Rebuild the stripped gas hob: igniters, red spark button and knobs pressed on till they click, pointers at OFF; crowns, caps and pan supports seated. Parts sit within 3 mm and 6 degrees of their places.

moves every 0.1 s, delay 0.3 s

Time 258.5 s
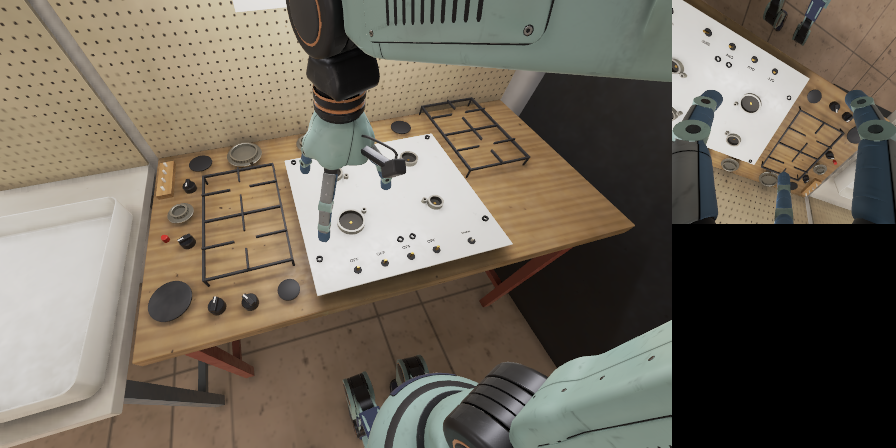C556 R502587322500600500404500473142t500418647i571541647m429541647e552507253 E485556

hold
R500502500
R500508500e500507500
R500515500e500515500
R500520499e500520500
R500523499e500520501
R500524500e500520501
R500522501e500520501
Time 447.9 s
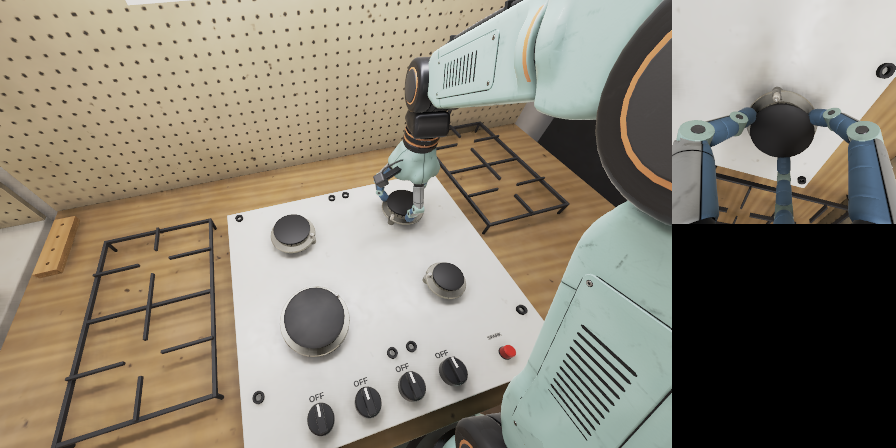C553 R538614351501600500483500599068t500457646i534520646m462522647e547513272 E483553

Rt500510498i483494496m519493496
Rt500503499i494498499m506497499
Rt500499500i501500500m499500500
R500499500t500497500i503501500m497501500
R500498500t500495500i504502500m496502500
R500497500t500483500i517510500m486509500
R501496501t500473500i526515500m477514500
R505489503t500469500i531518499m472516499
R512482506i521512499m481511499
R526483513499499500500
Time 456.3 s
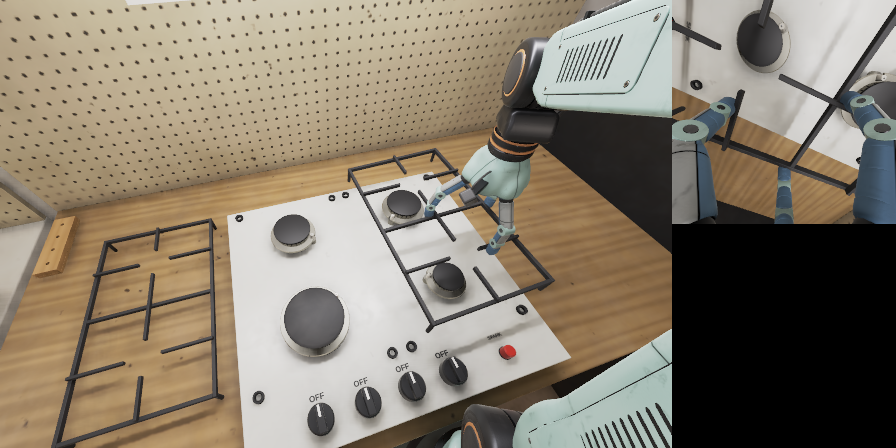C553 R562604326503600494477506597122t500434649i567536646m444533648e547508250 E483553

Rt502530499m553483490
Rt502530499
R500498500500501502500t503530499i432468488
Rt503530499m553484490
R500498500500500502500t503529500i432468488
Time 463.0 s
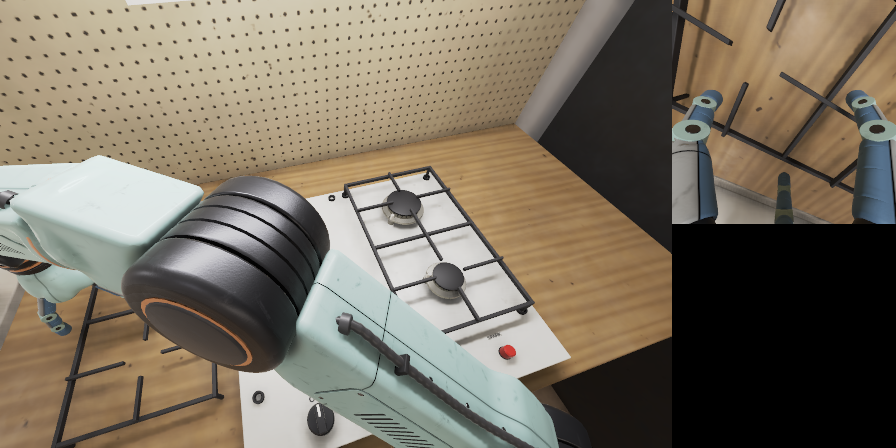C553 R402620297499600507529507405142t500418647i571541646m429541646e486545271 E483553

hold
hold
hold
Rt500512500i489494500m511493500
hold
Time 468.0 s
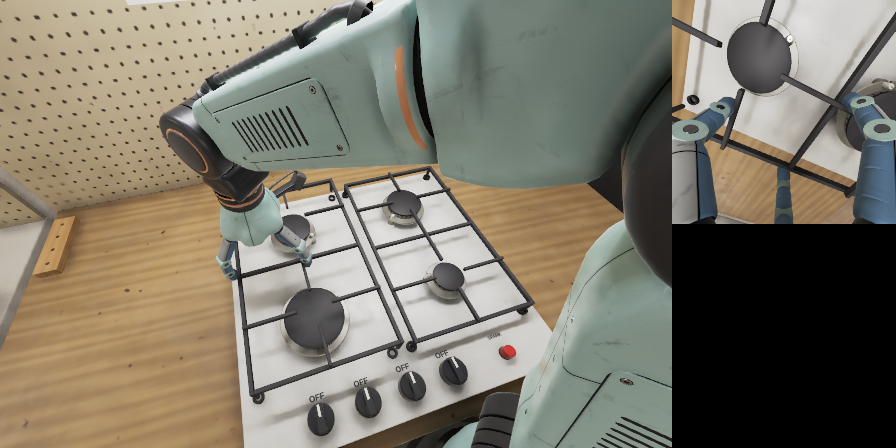C553 R470606313499600506524506403122t500434649i566537646m443532648e539512265 E483553

Rt503530500i433467489
R500499500t503529500
R500505500500501499500t503529500m553488491
R500511501501502500500t503529500
R500511501t503529500
R500507500t503529500i433467489
R501505500t503529500
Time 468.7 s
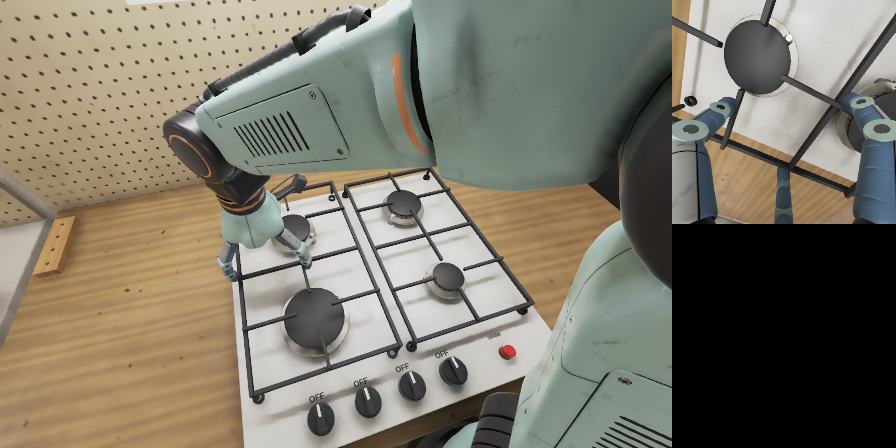C553 R470609313498600506522507403122t500434649i566537646m443532648e539512266 E483553

R501504500t503529500
R501503499t503529500m553487491
Rt503529500i432467489
Rt503529500
Rt503528500
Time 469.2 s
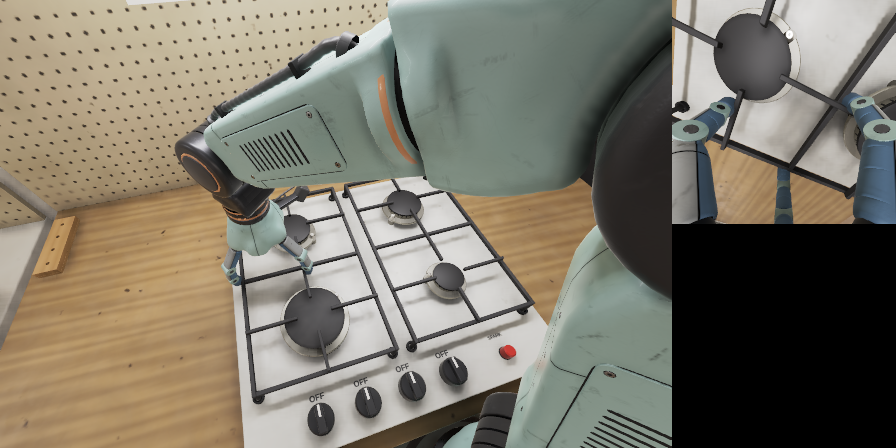C553 R470612314498600507522507403122t500434649i566537646m443532648e537513266 E483553

R500502500500500500500t502521501i448474498m542485496
Rt501507501i482491504m514496501
R500501500t500499500i501500500m499501500
Rt500497500i503501500m498502500
R500500500500501500500t500495500i504502500m496503500
R500498499t500487499i503502501m490507500
R500495500i502502501m490507499
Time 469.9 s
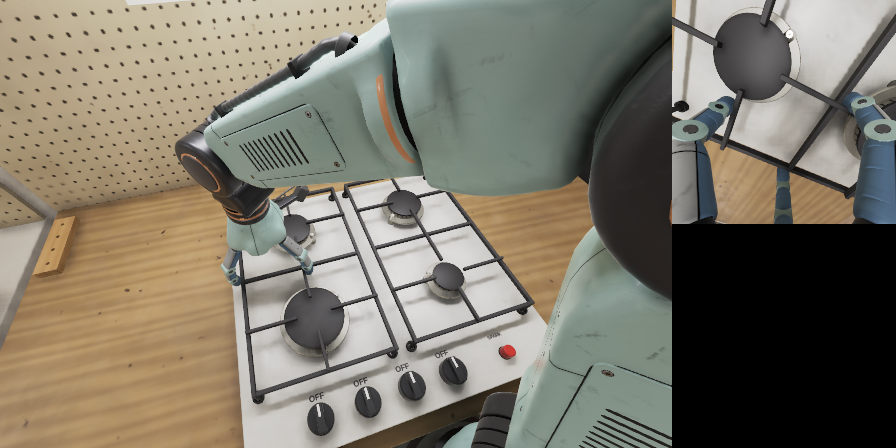C553 R470612314498600507522507403127t500431648i569539646m441533648e537513266 E483553

R500489500i500501501
R501481499t500498499
R507472494499500500500i498500500
R514466489498500500500
R519464484498500499500
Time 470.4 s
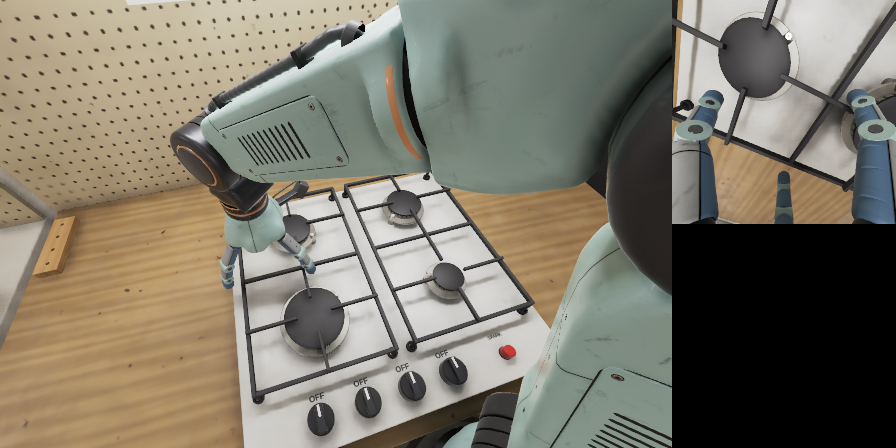C553 R470606313498600507522507403142t500419647i572541647m430540647e539512265 E483553

R521466482497500499500
R522467482497500499500
R522469483497500499500
R517476485
R512483489498500499500
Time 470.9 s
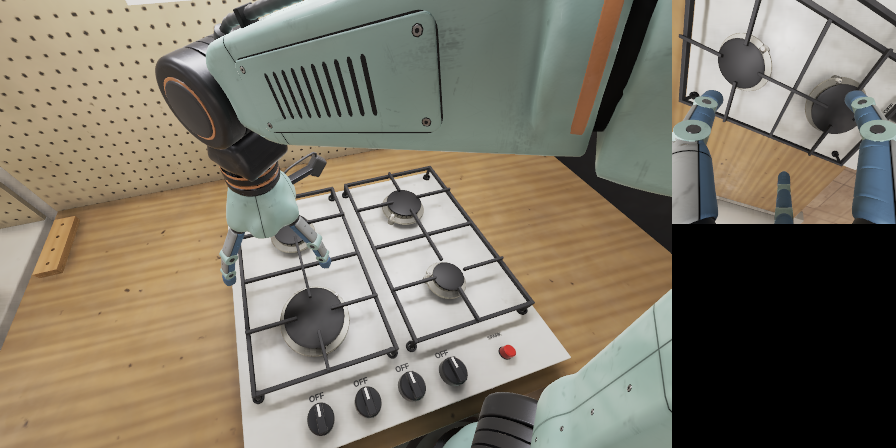C553 R481587304499600502521503402142t500419647i570541646m430540647e552509256 E483553

R506491495
hold
hold
hold
hold
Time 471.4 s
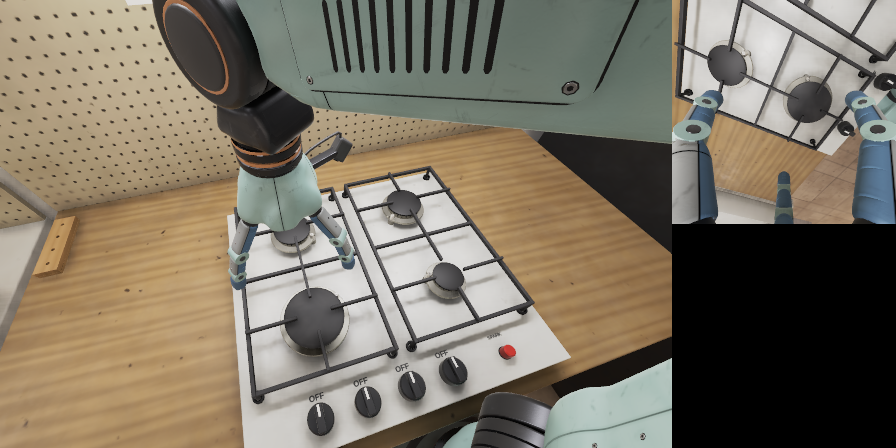C553 R486581300500600500522500402142t500419647i570541646m430540647e558508252 E483553

hold
hold
hold
hold
hold
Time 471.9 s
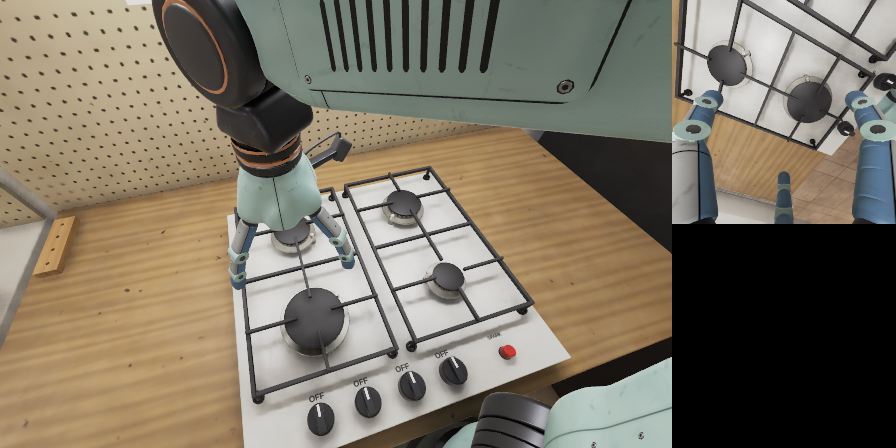C553 R486581300500600500521500402142t500419647i570541646m430540647e558508252 E483553

hold
hold
hold
hold
hold
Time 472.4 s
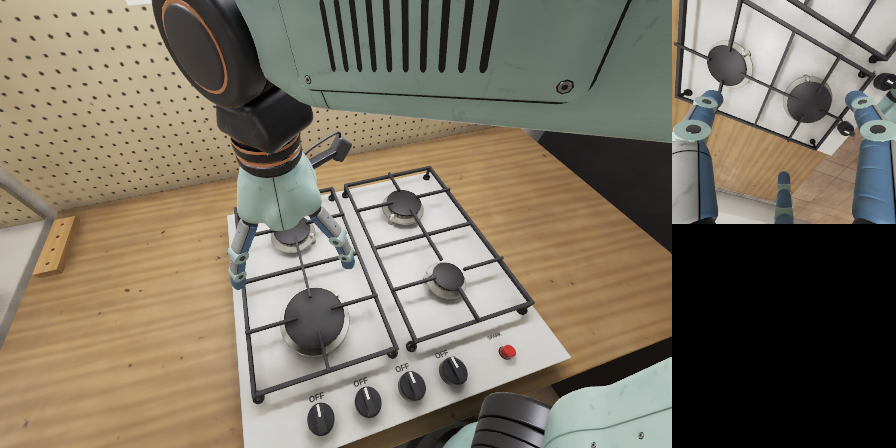C553 R486581300500600500521500402142t500419647i570541646m430540647e558508252 E483553

done
